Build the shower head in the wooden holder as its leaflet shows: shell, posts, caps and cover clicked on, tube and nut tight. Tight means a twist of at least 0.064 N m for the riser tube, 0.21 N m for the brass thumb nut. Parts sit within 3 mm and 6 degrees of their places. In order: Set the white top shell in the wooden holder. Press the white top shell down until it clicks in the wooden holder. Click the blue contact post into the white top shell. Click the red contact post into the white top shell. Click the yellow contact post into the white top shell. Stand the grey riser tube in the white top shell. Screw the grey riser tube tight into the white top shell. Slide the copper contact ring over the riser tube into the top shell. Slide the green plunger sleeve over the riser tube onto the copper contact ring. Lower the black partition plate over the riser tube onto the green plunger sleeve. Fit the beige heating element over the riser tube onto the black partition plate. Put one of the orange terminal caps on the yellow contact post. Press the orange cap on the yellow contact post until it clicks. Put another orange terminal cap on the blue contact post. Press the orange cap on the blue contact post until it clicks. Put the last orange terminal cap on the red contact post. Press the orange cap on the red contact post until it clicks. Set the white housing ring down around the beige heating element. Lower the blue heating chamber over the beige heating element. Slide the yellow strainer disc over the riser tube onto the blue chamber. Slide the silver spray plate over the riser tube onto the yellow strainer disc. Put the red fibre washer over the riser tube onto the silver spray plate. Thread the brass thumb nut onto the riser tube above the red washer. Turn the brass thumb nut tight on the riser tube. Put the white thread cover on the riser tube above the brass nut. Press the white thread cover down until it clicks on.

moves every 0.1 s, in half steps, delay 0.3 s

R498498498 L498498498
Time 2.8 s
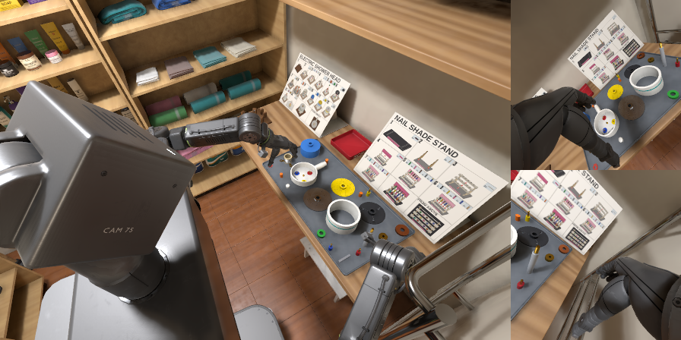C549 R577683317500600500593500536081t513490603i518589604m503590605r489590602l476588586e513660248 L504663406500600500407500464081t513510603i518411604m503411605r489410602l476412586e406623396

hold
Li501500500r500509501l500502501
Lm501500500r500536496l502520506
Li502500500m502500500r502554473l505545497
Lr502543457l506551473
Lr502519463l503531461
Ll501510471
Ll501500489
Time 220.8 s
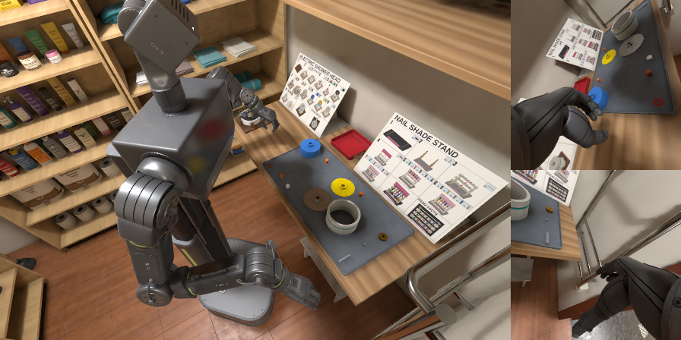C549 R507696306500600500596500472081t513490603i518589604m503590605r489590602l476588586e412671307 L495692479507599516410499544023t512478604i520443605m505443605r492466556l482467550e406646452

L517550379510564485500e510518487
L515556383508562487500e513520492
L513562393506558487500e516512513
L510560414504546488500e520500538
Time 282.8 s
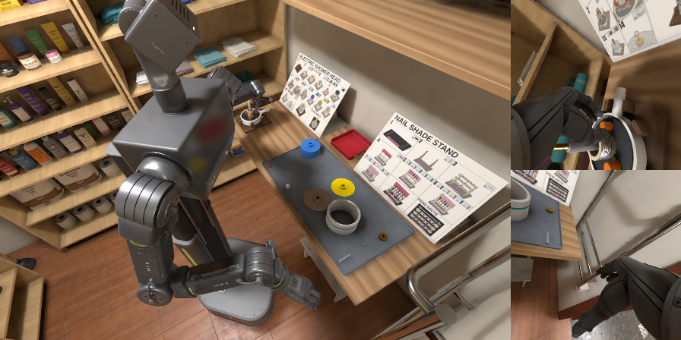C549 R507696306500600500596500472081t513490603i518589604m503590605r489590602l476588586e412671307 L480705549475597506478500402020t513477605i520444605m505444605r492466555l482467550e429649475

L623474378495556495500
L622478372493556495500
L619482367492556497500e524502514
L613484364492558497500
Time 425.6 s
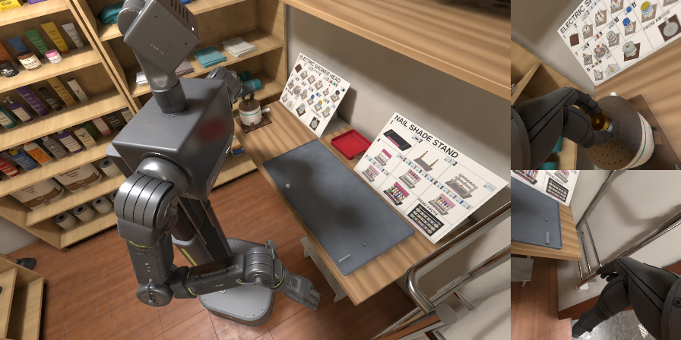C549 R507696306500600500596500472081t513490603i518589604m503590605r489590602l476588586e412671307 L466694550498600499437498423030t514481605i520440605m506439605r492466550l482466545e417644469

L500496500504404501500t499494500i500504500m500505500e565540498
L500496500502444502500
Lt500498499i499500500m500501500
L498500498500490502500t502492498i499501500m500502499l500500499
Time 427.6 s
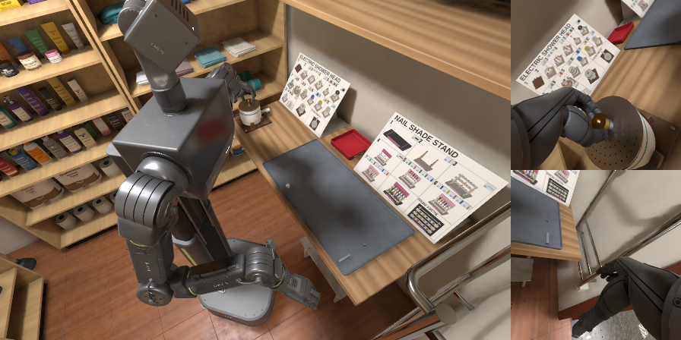C549 R507696306500600500596500472081t513490603i518589604m503590605r489590602l476588586e412671307 L466694550500600500400500506022t513477604i519442605m505443605r492466548l482466543e427637484

hold
hold
L503496496502502502500t501492498i500504499m500503499e499490506
L503498496502504502500t501500500i500499500m500501500r501501500l500501500e499486508
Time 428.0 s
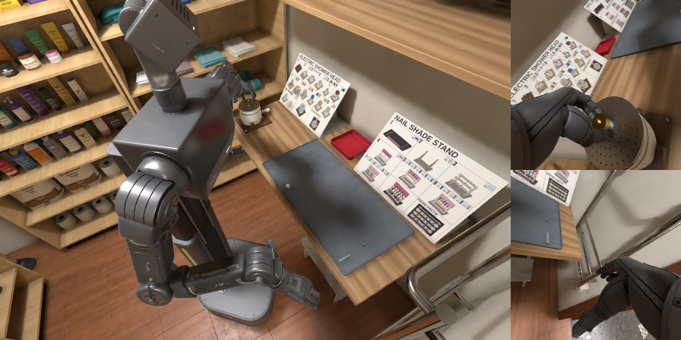C549 R507696306500600500596500472081t513490603i518589604m503590605r489590602l476588586e412671307 L466694550501600500401501514022t512477604i519442605m505443605r491465547l482465543e429636486

Lt500501500m500499500
L501498496500496500500t500501500i500498500m500498500
L500498498500460500500t500501500i500498500m500497500
L500500498500418500500e439534438
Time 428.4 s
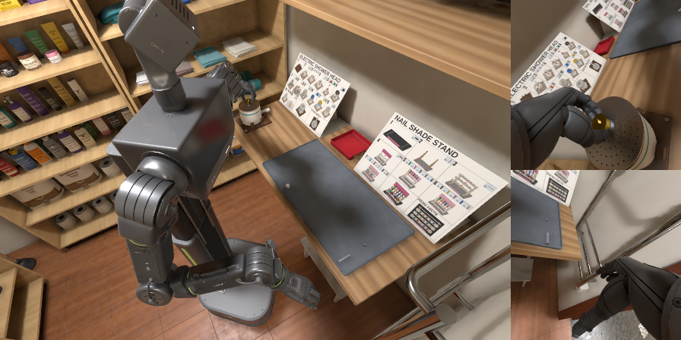C549 R507696306500600500596500472081t513490603i518589604m503590605r489590602l476588586e412671307 L467694550500600500401500516025t513479605i519441605m505443605r492466547l482465543e429634486

L499498496500384500500i500501500m500499500e431554412
L499496496502370498500e440556409
L501494496502366498500
L502494498504366499500t500501500r500500501l500500501e481550432
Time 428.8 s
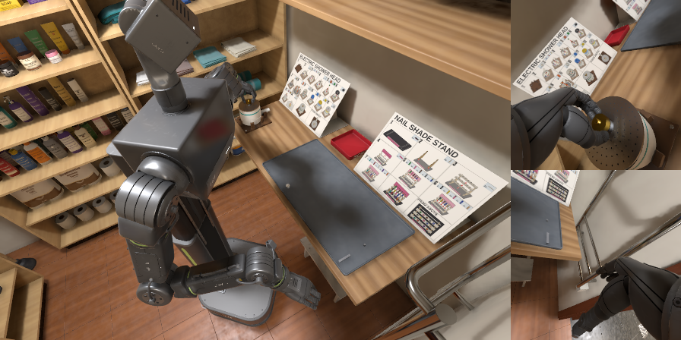C549 R507696306500600500596500472081t513490603i518589604m503590605r489590602l476588586e412671307 L466694550499600499402498479028t512481605i519440605m505440605r492466547l482466543e422638479

L504496499505366497500
L504496501504364499500
L502496502504362499500e563566474
L500496502504368501500t500497500i500502500m501502500r499500507l501502506
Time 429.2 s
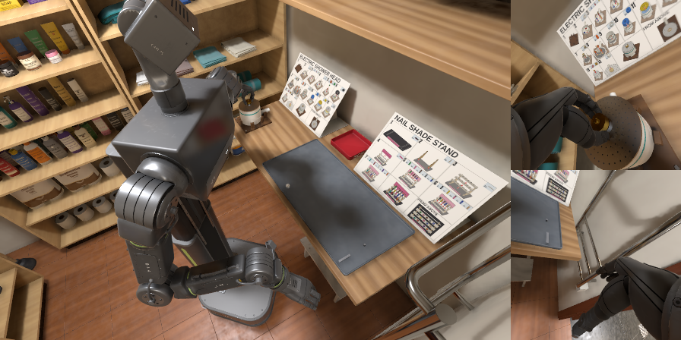C549 R507696306500600500596500472081t513490603i518589604m503590605r489590602l476588586e412671307 L466694550498600498436498423028t512481605i520440605m505440605r492466548l482466543e417644469

L500496500504404501500t500494500i500499500m501500500
L500496498504444503500m500499500
Lt501494499i500502500m500502500
L498498500502490502500t502483495i499509499m499508498r500500499l500499499
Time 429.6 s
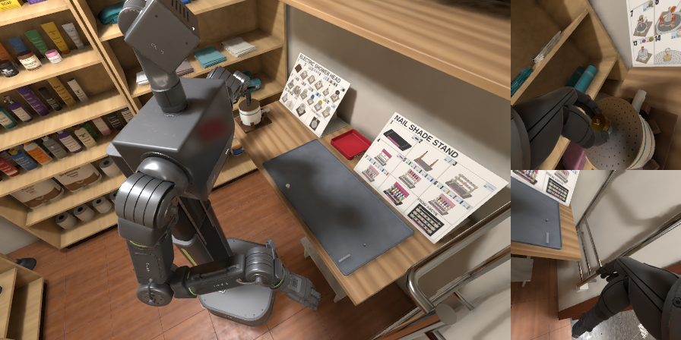C549 R507696306500600500596500472081t513490603i518589604m503590605r489590602l476588586e412671307 L467694550501600499513499401026t512480605i520441605m506441605r492466554l482468548e428657464

Lt504474490i499514497m499513496r500500498l501500498
L498498500500504500500t504472488i499514496m499513495l501500498
L498498500500542500500t504470488i498515496m500514495r500500498l501500498
L498498500500586500500t503471488r500500498l500500498
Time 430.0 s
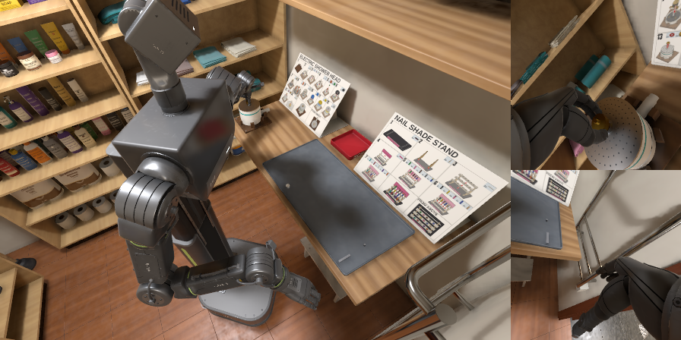C549 R507696306500600500596500472081t513490603i518589604m503590605r489590602l476588586e412671307 L467694550500600500523500403023t512477605i519442605m505442605r491466555l482467549e430658464

L498498500500618500500r500500498l500500498
L498498500500624498500i499514495r500500498l500500498
L498496502502592498500
L498496502r500500498l500499498
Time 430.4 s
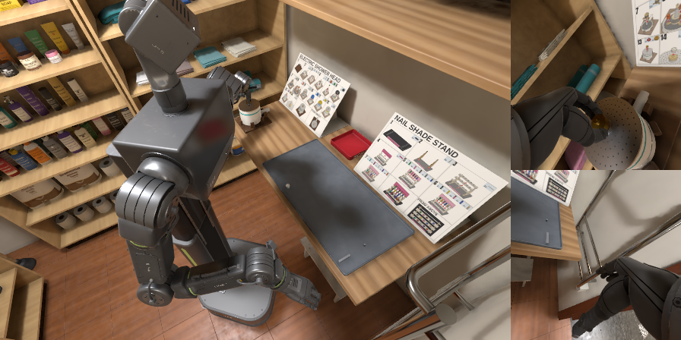C549 R507696306500600500596500472081t513490603i518589604m503590605r489590602l476588586e412671307 L467694550499600499485499401021t512477604i519444605m505443605r492466552l482467546e422653464

hold
Lr500499498
hold
hold
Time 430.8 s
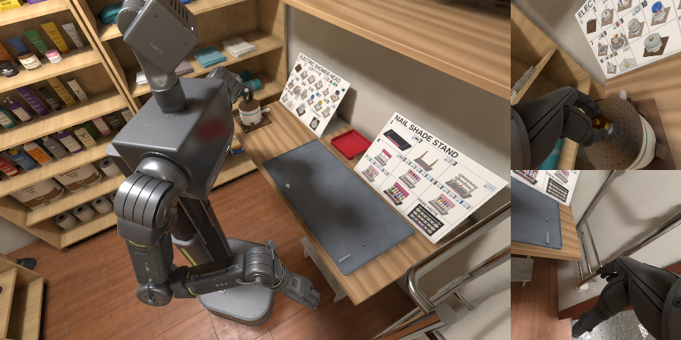C549 R507696306500600500596500472081t513490603i518589604m503590605r489590602l476588586e412671307 L467694550499600501448500414021t513477605i521444605m505443605r492466549l482466544e416646467

L500498500500530500500e505498507
L500498500500554500500r500499499l500499499
L500496500500552500500
L500496500
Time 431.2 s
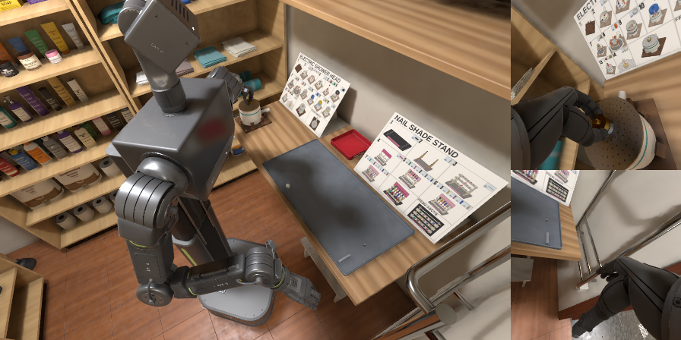C549 R507696306500600500596500472081t513490603i518589604m503590605r489590602l476588586e412671307 L467694550500600501447500415021t513477605i521444605m505443605r492465548l482466544e416645467

hold
hold
hold
hold
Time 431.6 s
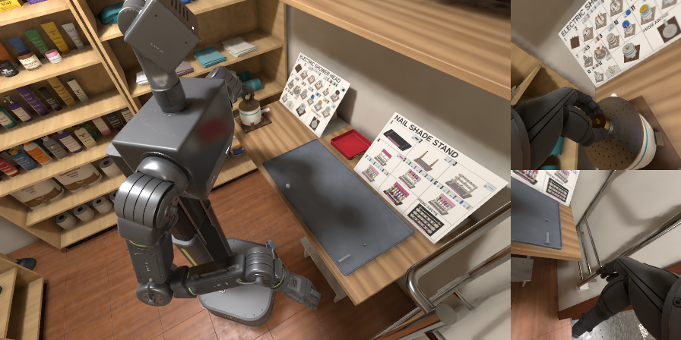C549 R507696306500600500596500472081t513490603i518589604m503590605r489590602l476588586e412671307 L466694550500600500428500431021t513477605i521444605m505443605r492464548l482465543e416643469

L500498498500530500500e508496513
L500498498500554500500
L502496500500552498500
hold
L502496498
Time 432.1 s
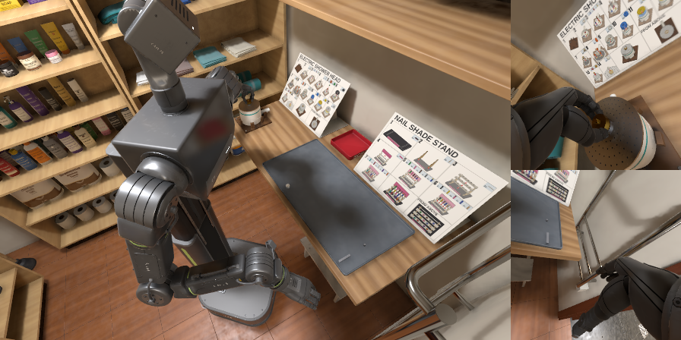C549 R507696306500600500596500472081t513490603i518589604m503590605r489590602l476588586e412671307 L466694550499600500422500437021t513477605i521444605m505443605r492464548l482465543e417643471

hold
hold
Lt501471488
L500498498500524502500
